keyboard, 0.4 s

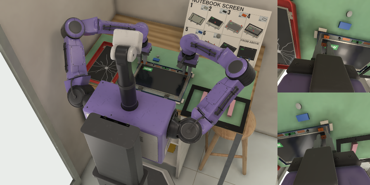R 183 1176 1064, 0 100 1, 92 0 -39, 17. L -47 1176 1162, 0 100 0, 93 0 -38, 17. Base. Camera 1228, -5 78 62, 100 6 0

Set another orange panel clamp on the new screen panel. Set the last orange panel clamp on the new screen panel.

R> a36 s74 x9 L> a29 s76 x8
